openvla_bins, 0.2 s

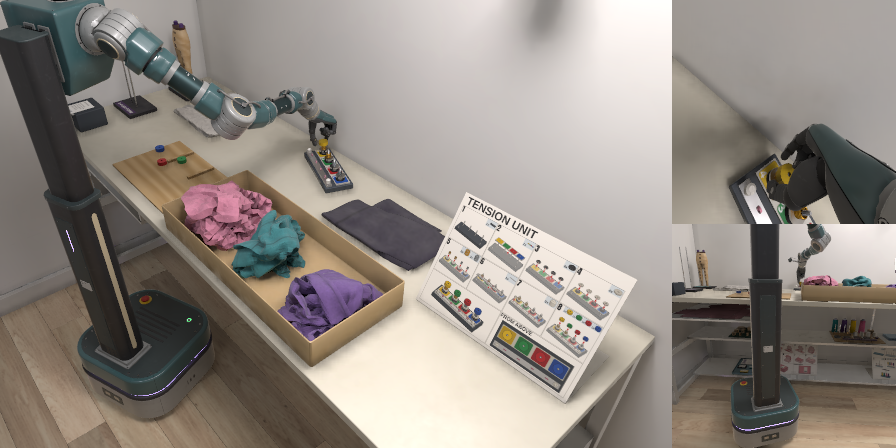R -52 -293 1976, 0 80 60, 68 -43 59, 21, tips 19 22 124, 15 72 125, 7 43 74, -10 40 66, -21 39 60. Base. Camera 1827, 0 -80 -60

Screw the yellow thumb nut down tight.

132 131 125 128 128 128 55 126 128 128 128 128 128 128 128 128 128 128 128 128 128 128 128 128 128
